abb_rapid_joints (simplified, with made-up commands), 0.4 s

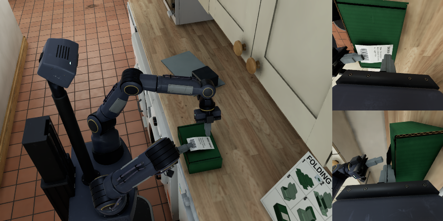R joints -9 44 22 144 11 -93 57, 447 -32 91, 96 27 0, 0 0 -100, 0. L joints -45 47 -41 65 24 79 98, 539 -2 124, 0 -26 -97, 100 -1 0, 0. Torso joints 472. Base. Camera 221 -878 1164, 11 71 -69, 98 -19 -5
T_ROB_R: MoveAbsJ [-8.8,44.2,21.8,143.8,11.0,-93.4,57.2], v10, fine, tool0;
T_ROB_R: g_MoveTo 0.2;
T_ROB_L: MoveAbsJ [-45.0,47.0,-41.0,65.0,24.3,78.5,97.9], v10, fine, tool0;
T_ROB_L: g_MoveTo 0.0;
Set_torso [471.7];
Set_base [0.0,0.0,0.0];

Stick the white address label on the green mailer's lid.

T_ROB_R: MoveAbsJ [-8.8,44.3,21.7,143.8,11.0,-93.5,57.2], v10, fine, tool0;
T_ROB_R: g_MoveTo 0.0;
T_ROB_L: MoveAbsJ [-45.7,48.3,-40.5,67.2,25.0,75.2,98.5], v40, fine, tool0;
T_ROB_L: g_MoveTo 0.4;
Set_base [0.0,0.1,0.0];
